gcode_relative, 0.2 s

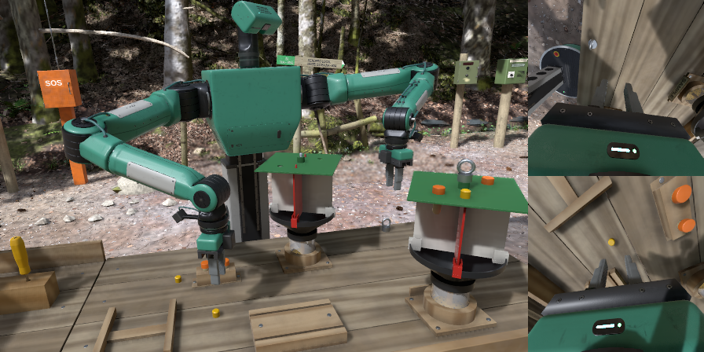R 593 -255 893, -1 0 -100, -88 47 1, 33. L 440 348 987, 0 0 -100, 100 -5 0, 32. Base. Camera 1353 -361 1368, -91 28 -29, 30 95 -4

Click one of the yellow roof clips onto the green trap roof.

T1 G91 G1 X1.0 Y-10.3 Z-39.5 A-0.3 B-0.1 C0.8 S32.9
